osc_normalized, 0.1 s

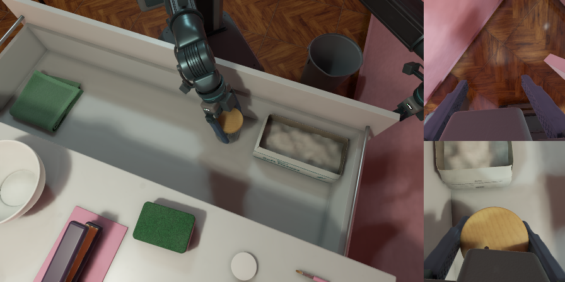R 630 -202 61, 35 24 -90, 57 -82 0, 73. L 792 222 37, 0 0 -100, 0 -100 0, 80. Camera 876 -373 707, -33 15 -93, 41 91 0

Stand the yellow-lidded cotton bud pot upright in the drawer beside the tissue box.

[-0.002, 0.000, 0.016, 0.000, 0.000, 0.000, -0.77, -0.001, 0.000, 0.015, 0.000, 0.000, 0.000, -1.00]
